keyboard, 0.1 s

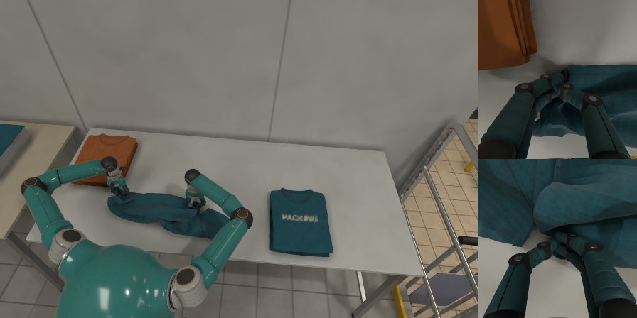R -161 1314 853, 1 100 0, -99 1 11, 0, tips 0 -7 146, 12 4 147, -12 4 146. L -544 1315 918, 1 100 0, 98 -1 -18, 0, tips 0 1 143, 12 2 144, -12 2 145. Base. Camera 1332, 3 74 67, 100 -4 0

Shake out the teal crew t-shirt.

R> f1 L> f1
